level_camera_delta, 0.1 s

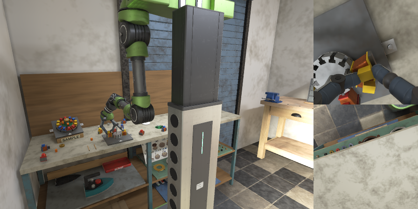R 410 267 1368, 0 100 0, -96 0 -27, 126, tips 0 -75 146, 12 74 147, -12 74 147. L -341 453 1099, 1 100 0, -100 1 -1, 56, tips 0 15 145, 12 -104 128, -12 -12 143. Base. Camera 519, 0 23 97, 100 1 0

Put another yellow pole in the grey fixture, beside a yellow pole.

R500500500500500500500i500500500m500500500 L500505500500500500485t500489496i500501501m500513495
